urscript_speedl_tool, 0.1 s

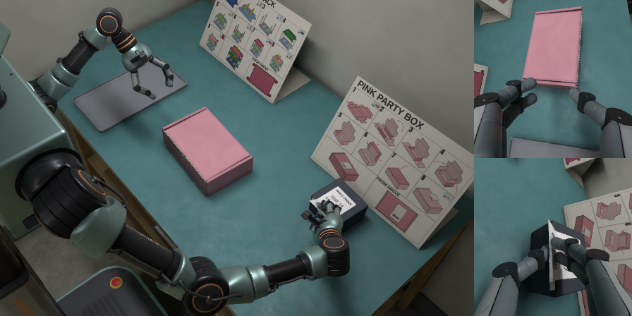R 234 1141 715, 5 52 85, 58 -71 40, 0, tips 0 -8 144, 12 5 145, -12 9 147. L -230 1027 1072, 52 80 -29, -74 26 -62, 43, tips 0 31 145, 12 -30 147, -12 -29 147. Base. Camera 1231, 0 79 62, 100 0 0

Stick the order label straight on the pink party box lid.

speedl(in_tool([0.016, 0.079, -0.026, 0.00, 0.00, 0.00]), a=5) # right
rq_move(255) # right
set_thumb([0.000, 0.000, 0.000]) # right
set_index([0.000, -0.010, -0.005]) # right
set_middle([0.000, 0.000, 0.000]) # right
speedl(in_tool([0.000, 0.000, 0.000, 0.00, 0.00, 0.00]), a=5) # left
rq_move(167) # left
set_thumb([0.000, 0.000, 0.000]) # left
set_index([0.000, 0.000, 0.000]) # left
set_middle([0.000, 0.000, 0.000]) # left
set_base([0.000, 0.000, 0.00])
